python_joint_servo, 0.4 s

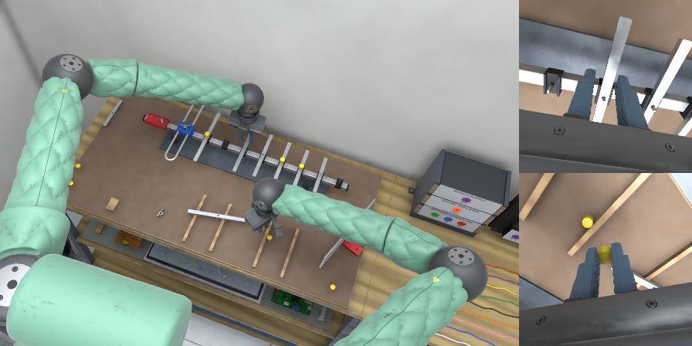R joints 86 26 -111 112 -103 70 21, 626 17 111, 0 1 -100, -92 38 1, 15. L joints 89 38 -111 87 90 -68 60, 862 217 132, 0 0 -100, 18 -98 0, 24. Torso joints 846. Camera 48 -202 1455, 47 20 -86, 50 -86 7
right.servo_j([1.495, 0.459, -1.943, 1.956, -1.805, 1.217, 0.375])
right.gripper.move(0.015)
left.servo_j([1.556, 0.656, -1.941, 1.518, 1.574, -1.182, 1.047])
left.gripper.move(0.024)
torso.move(0.846)

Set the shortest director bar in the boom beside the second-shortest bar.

right.servo_j([1.537, 0.482, -1.905, 1.806, -1.700, 1.238, 0.225])
right.gripper.move(0.000)
left.servo_j([1.608, 0.769, -1.949, 1.568, 1.597, -1.209, 0.973])
left.gripper.move(0.032)
